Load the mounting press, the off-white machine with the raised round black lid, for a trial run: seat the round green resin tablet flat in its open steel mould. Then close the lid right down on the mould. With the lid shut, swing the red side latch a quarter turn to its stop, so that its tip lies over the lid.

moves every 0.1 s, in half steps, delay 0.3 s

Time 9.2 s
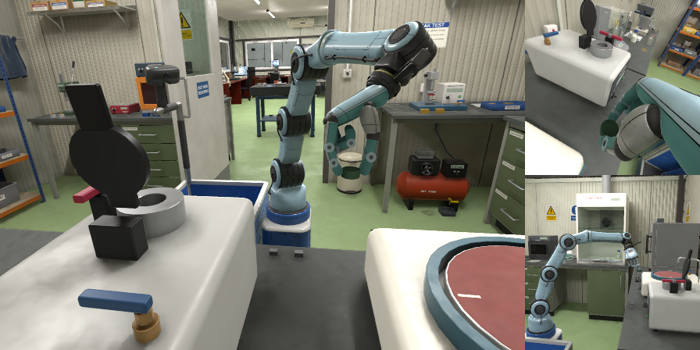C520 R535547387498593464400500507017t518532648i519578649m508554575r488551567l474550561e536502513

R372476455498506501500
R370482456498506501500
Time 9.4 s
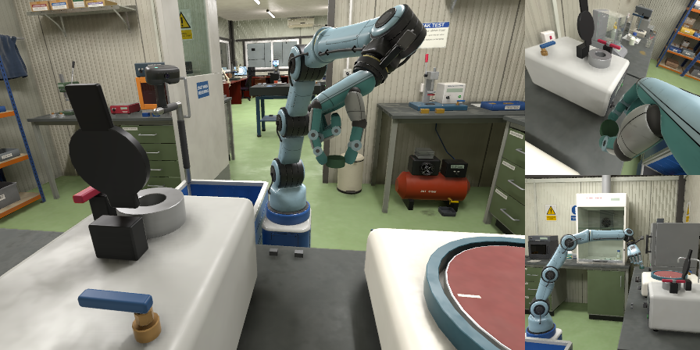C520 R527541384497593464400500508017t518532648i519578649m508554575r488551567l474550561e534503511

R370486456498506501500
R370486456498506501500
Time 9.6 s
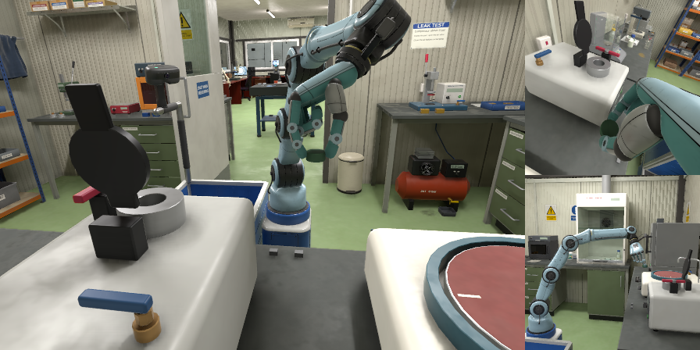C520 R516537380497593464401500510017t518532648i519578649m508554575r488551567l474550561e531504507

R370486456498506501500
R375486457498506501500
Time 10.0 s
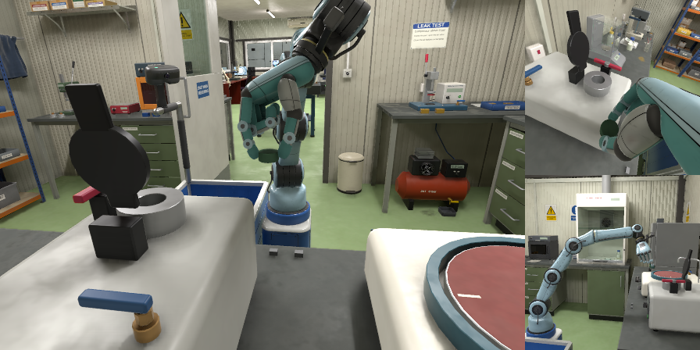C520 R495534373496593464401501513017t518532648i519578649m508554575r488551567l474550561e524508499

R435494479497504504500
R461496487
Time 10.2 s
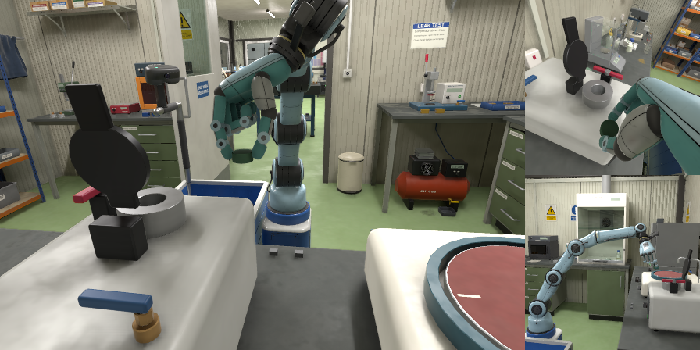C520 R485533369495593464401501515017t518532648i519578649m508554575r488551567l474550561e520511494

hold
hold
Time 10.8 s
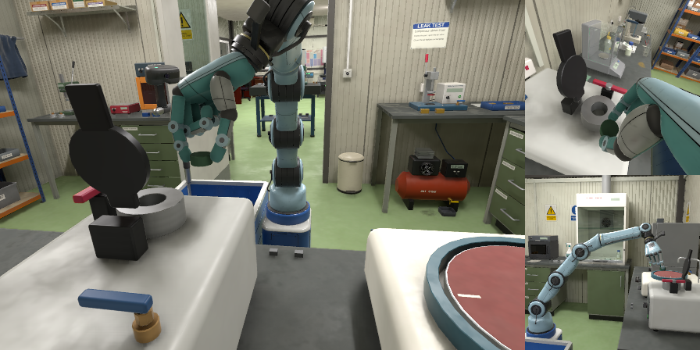C520 R471532365493593463402500517017t518532648i519578649m508554575r488551567l474550561e515516487

R491502496
R480504493
R459508484
R439512477
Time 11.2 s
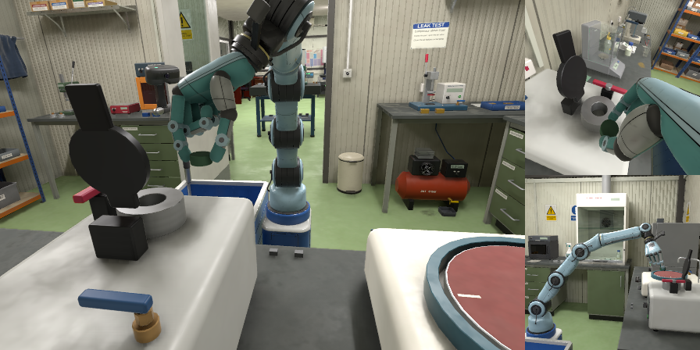C520 R471532365493593463402500517017t518532648i519578649m508554575r488551567l474550561e515516487

R421518469
R415520467
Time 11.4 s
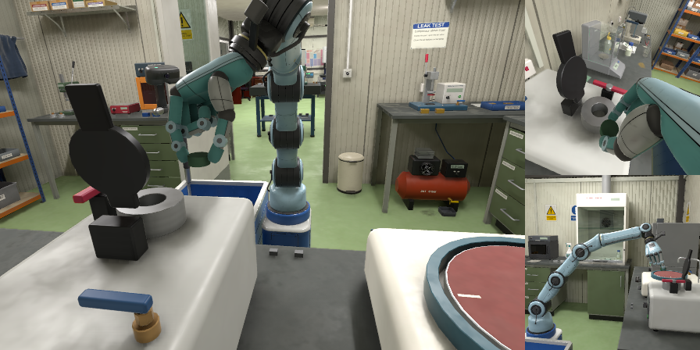C520 R470532364493593463402500517017t518532648i519578649m508554575r488551567l474550561e514516486

R428524474
R448530481
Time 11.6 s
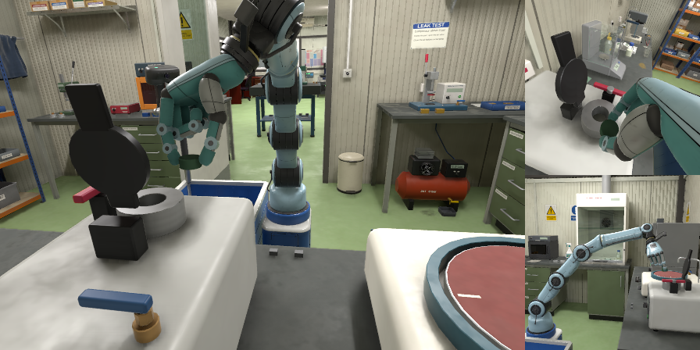C520 R464534362493593463402500517017t518532648i519578649m508554575r488551567l474550561e511520482

R469532490
R483534494
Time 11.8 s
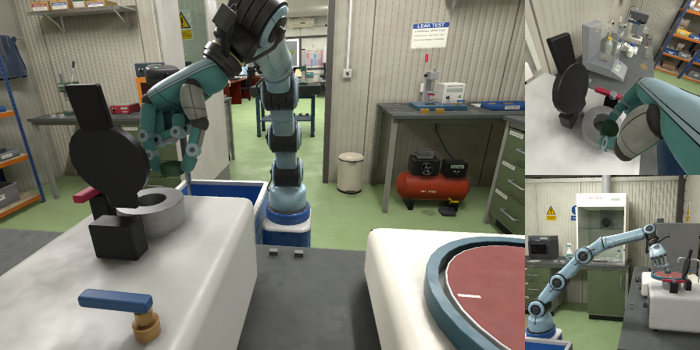C520 R459535360493593463402500517017t518532648i519578649m508554575r488551567l474550561e509522480

R495532498500500500500
R497528499
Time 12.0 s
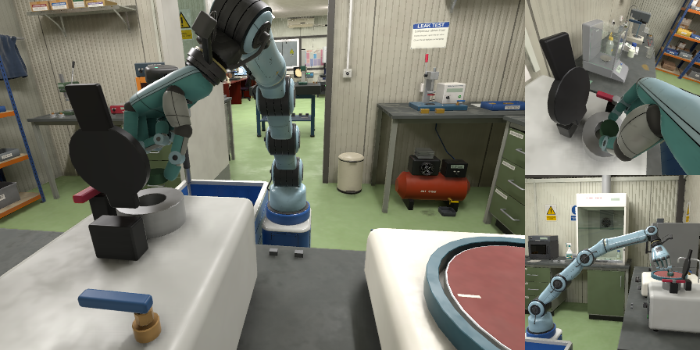C520 R454537358493593463402500517017t518532648i519578649m508554575r488551567l474550561e506525477

R500520500
hold
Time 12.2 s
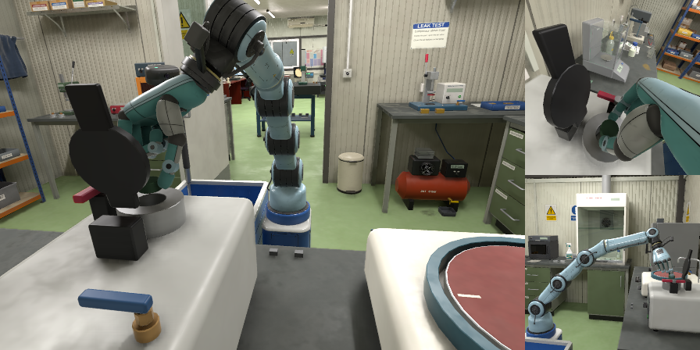C520 R452541357493593463402500517017t518532648i519578649m508554575r488551567l474550561e506524478

hold
hold
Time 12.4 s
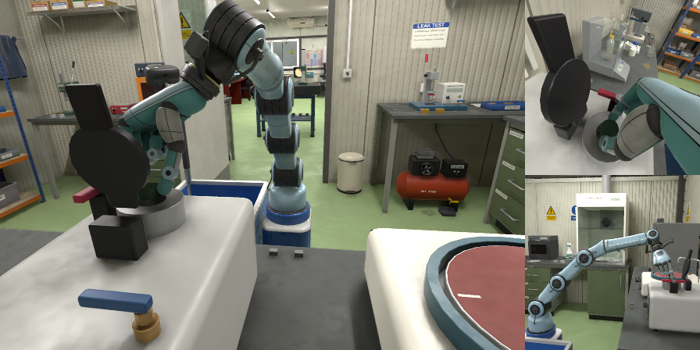C520 R451543357493593463402500517017t518532648i519578649m508554575r488551567l474550561e506524479

R500502500t501510498i501491498
Rt500503499i500497499
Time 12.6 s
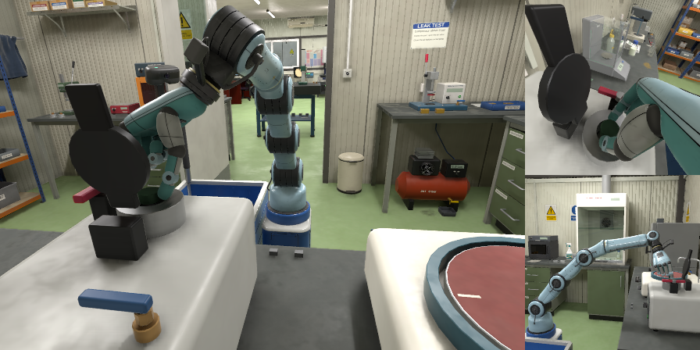C520 R451544357493593463402500517017t518532648i519578649m508554575r488551567l474550561e506523479

Rt500499500i500501500
hold
R500502500t500498500
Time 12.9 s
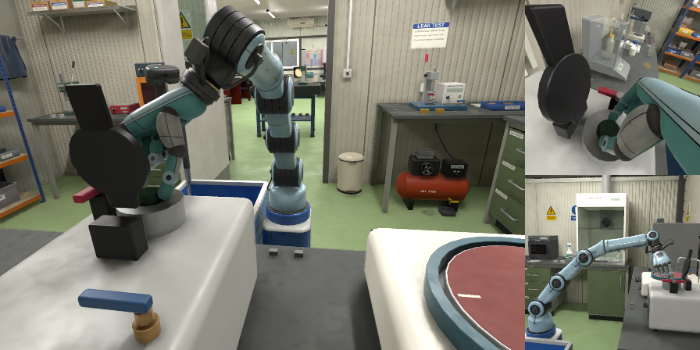C520 R451544357494593463402500517017t518532648i518579649m508554575r488551567l474550561e506523479

Ri501500500
Rt499496500i500502500
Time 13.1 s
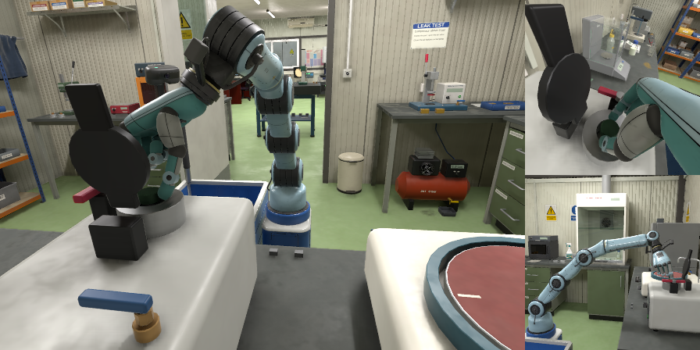C520 R451544357494593463402500517018t518531648i518580649m508554575r488551567l474550561e506523479

Rt499492500i500507500m500499504r500499502l500498502
Rt499490500i499509499m500499507r500496504l501497504
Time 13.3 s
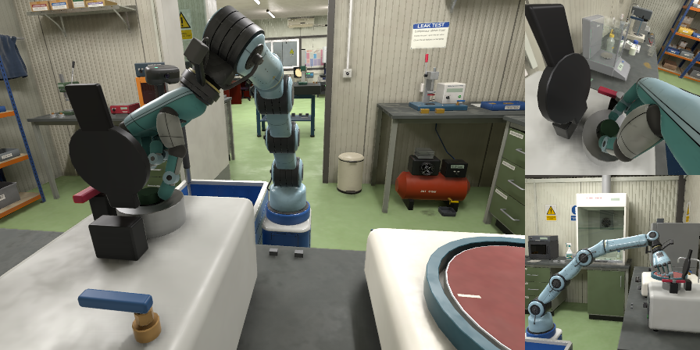C520 R451544357494593463402500517019t519531648i518580649m508554575r488551567l474550561e506523479

Rt499490500i499509499m500500507r500498507l501498506
Ri499503500m500500507r500500505
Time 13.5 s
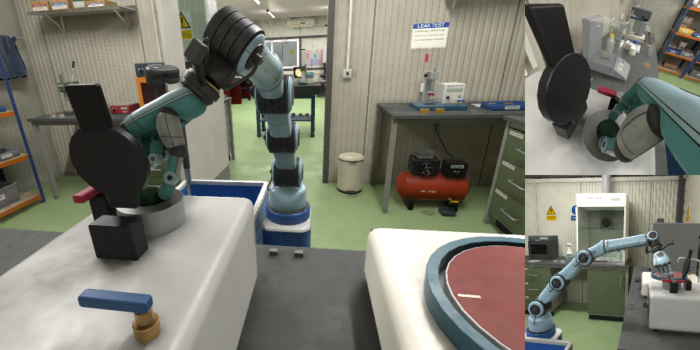C520 R451544357494593463402500517020t518530648i519581649m508554575r488551567l474550561e506523479

Ri500499501m500499506r500500504l500500503
Rt499497501m500499505l500500502
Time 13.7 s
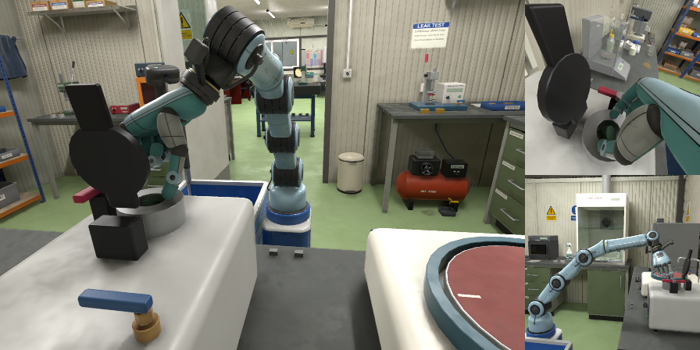C520 R451544357494593463402500517030t518523648i518589649m508553581r488548571l474547565e506523479

Rt499500501i500499500m500500504r500499504l501499504
R501496502498500501500t500499501i500501500m500500502r500500503l501500502
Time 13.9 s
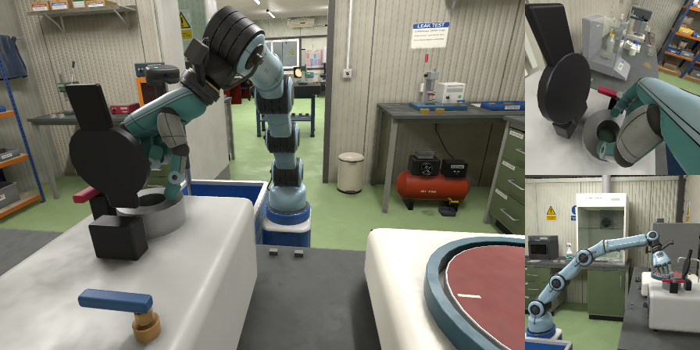C520 R451544357494593463402500517033t518521647i518590649m508553584r488549574l474547567e506523479

R501488502494500501500t500499500l501500502
R500466504488500502500r500500501
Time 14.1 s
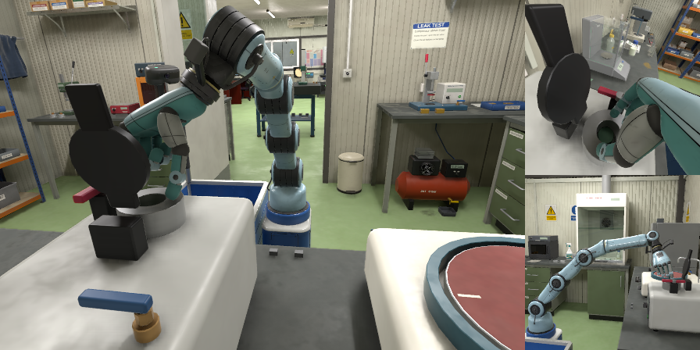C520 R451544357493593463402500517033t518519648i518589650m508552587r488548575l474547568e506523479

R501438506479500503500t500501500l500500501
R500412504471500505500
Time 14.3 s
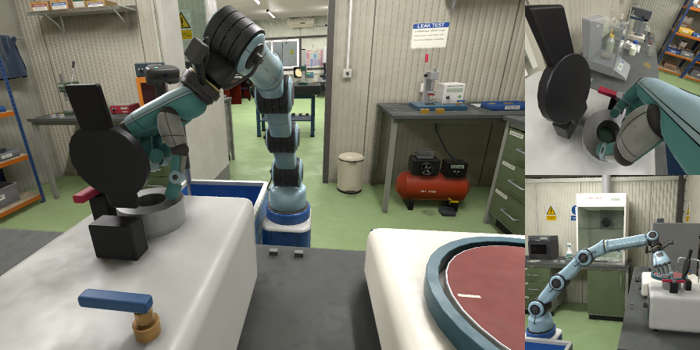C520 R451544357493593463402500517034t518520648i518590649m508552588r488548578l475546570e506523479

R499392494463500507500t500502500
R496380481457500508500
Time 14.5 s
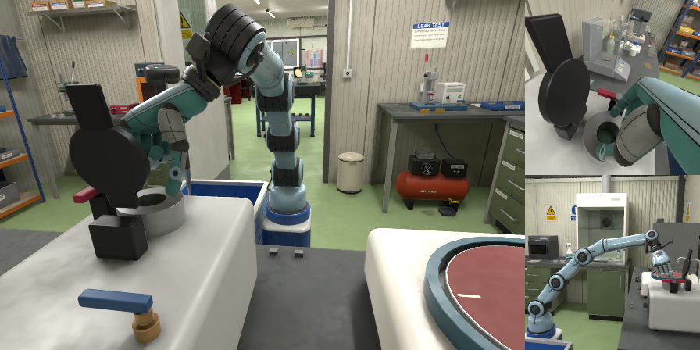C520 R452539357493590458402500517034t518519648i518590650m508552588r488548578l475546571e506520482

R495374471452500508500
R494382460452500508500
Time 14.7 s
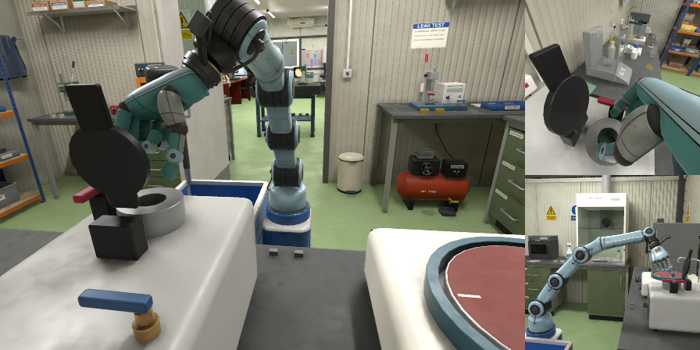C520 R452533357492587452402500517034t518520648i518590650m508552588r488548578l475546571e506519484

R492400449454500507500
R491432439458500507500
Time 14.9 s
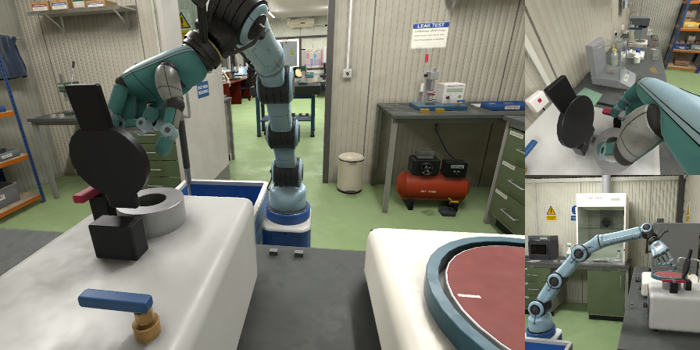C520 R451520354489579439402500517033t518521648i518590650m508552588r488548578l475546571e507516487

R490466432464500506500
R490492437475500505500
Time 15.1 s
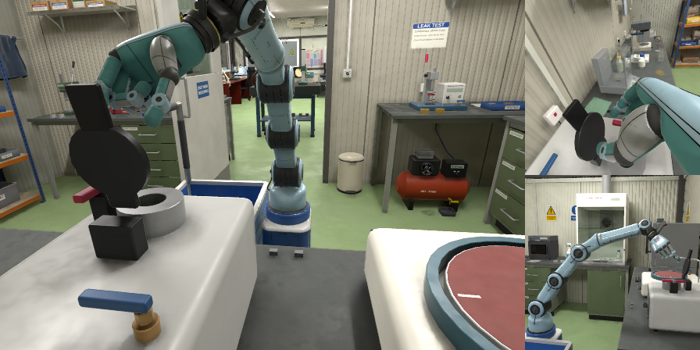C520 R450513351488572432402500517033t518521648i518590650m508552588r488548578l475546571e507516487

R491506448485500502500
R494506464492500502500t500504500i500495500
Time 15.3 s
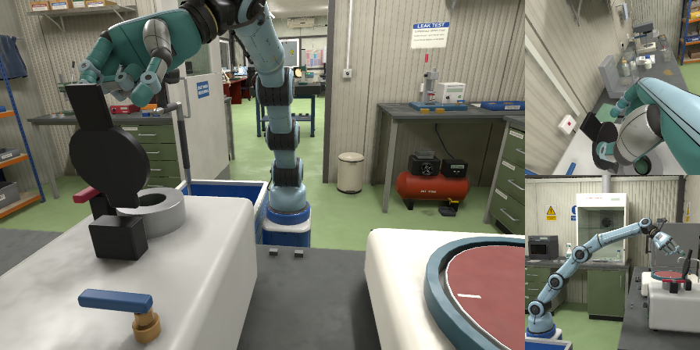C520 R450507346487563424402500517033t518521648i518590650m508552588r488548578l475546571e507518485

R495504480t500505500i500494500
Rt500505500i500494500
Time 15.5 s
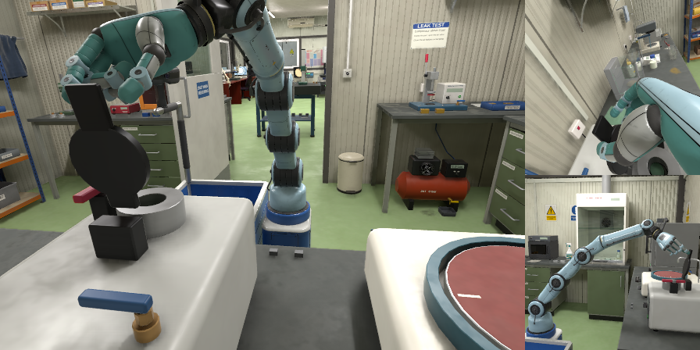C520 R449506340486558420402500517033t518521648i518590650m508552588r488548578l475546571e506521482

Rt500505500i500494500
Rt500504500i500494500
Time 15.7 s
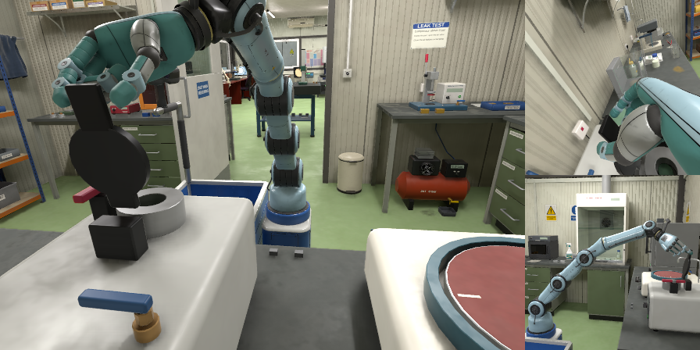C520 R448507338486556419402500517030t518522648i518588650m508552588r488548578l475546571e505524478

Rt500505500i500498500
Rt500505499i500499499
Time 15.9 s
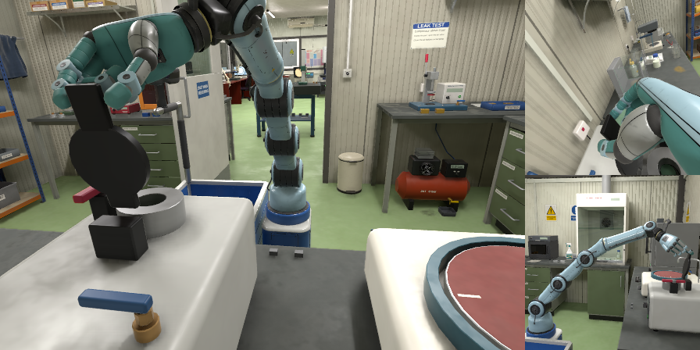C520 R448507337485556418402500517025t518525648i518585650m508552588r488548578l475546571e505525477

Ri500492498
Rt501511497i502484496m500500497r500501497l500500498
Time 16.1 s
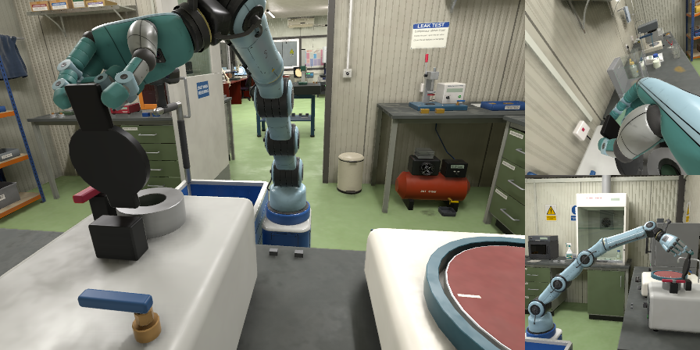C520 R448507337485556418402500517022t518528648i518583650m508552588r488548578l475546571e505525477

Rt501518495i503477494m500500496r500500496l501500497
R501500502t501520495i503477494
R503498510502500499500m500500496r500500497l501501497
R505498525506500499500m500500496r500500497l501501497
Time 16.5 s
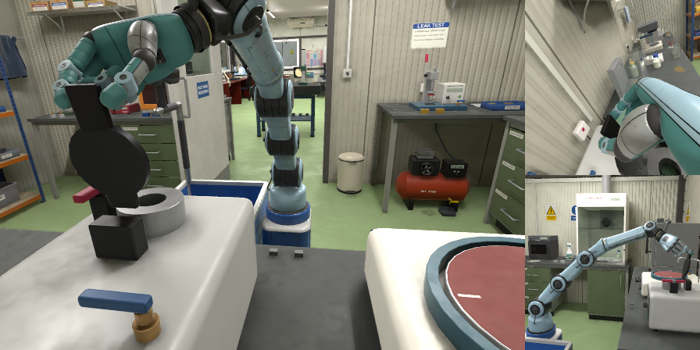C520 R448507337485556418402500517020t518529648i518582649m508552588r488548578l475546571e505525477

R509498550514500497500m500500496r500500497
R513502573523500496500m500500496r500501497l500500497
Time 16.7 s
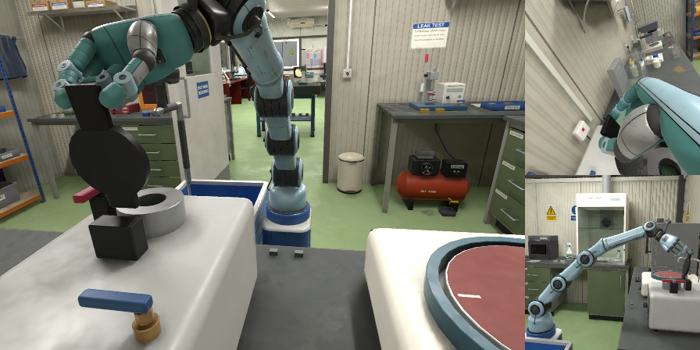C520 R448507337485556418402500517019t518530648i518582649m508552585r489548575l475546568e505525477

R516510590528500493500m500500496r500501497
R518522598531500494500r499501497l500500497
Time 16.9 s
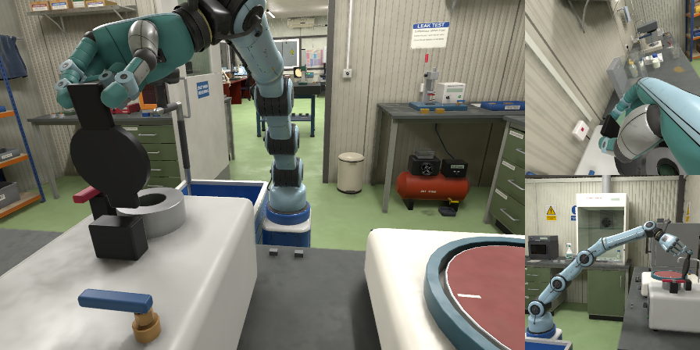C520 R448507338485557419402500518019t518530648i518581649m508552582r489548573l475547566e505524478

R518538598533500493500m500501497r499501497l500501497
R518550593534500495500
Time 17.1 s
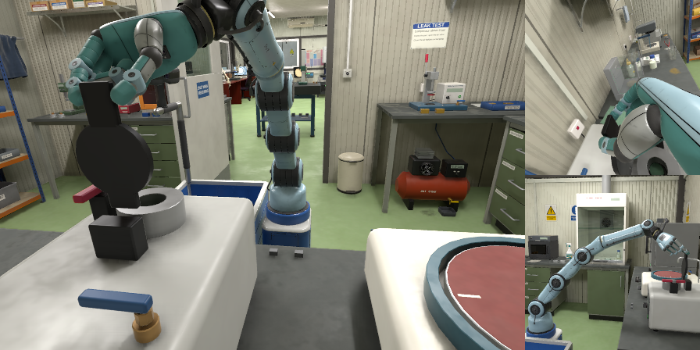C520 R449507343486561422402500518019t518529648i518581649m508552580r489548572l475547565e506520483

R516564585536500494500
R514574575536500494500m500501498r500502499l500501499
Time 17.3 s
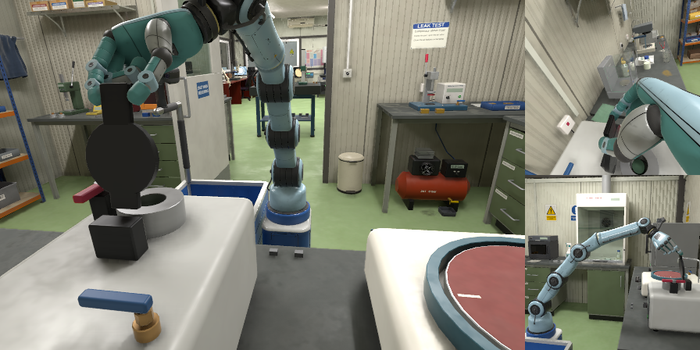C520 R450508351487567427402500517019t518529648i518581649m508552578r489549570l475547563e508515489

R513586564535500492500
R509594552533500493500
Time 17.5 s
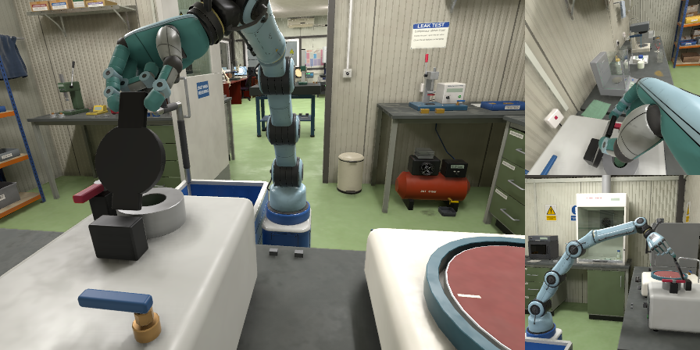C520 R452513362488575435402500517020t518529648i518581649m508553576r488549568l474548561e509508499

R508600539533500493500
R506598527533500493500
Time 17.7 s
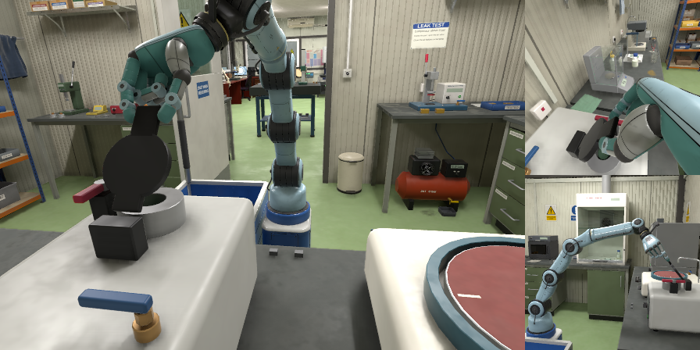C520 R453518367489580440402499517020t518529648i518581649m508553575r488550568l474549561e510507501

R503586514529500495500
R501570506523500496500
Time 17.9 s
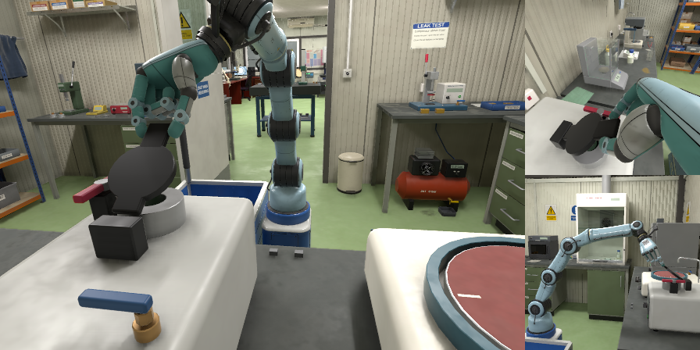C520 R454527373491586450402500517020t517529648i518581649m508554574r488551567l474549561e510505504

R501550502517500497500
R500534500
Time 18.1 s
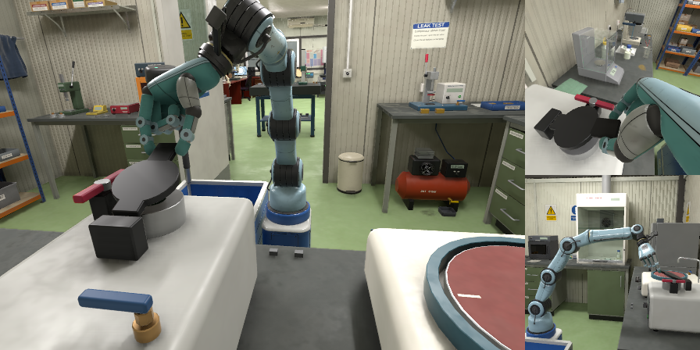C520 R455534375492589455402500517020t517529648i518581649m508554574r488551567l474549561e510506504

R500518500506500499500
R500508500503500498500
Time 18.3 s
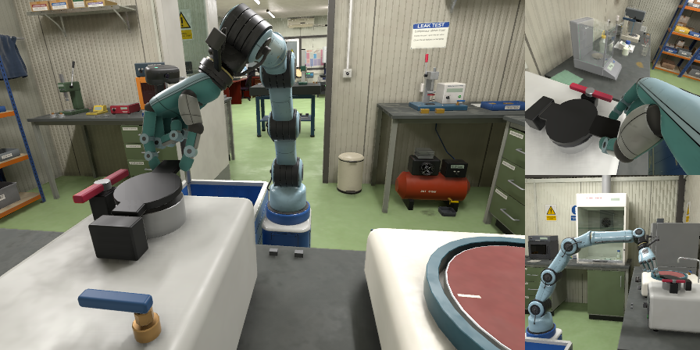C520 R455541376493592462402500517020t517529648i518581649m508554574r488551567l474549561e510507502

hold
hold
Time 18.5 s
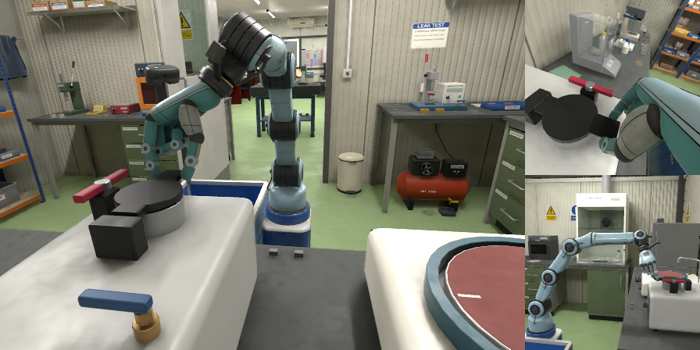C520 R455544376494594465401500517020t518529648i518581649m508554574r488551567l474549561e510508501

hold
Rt500510498i501489498
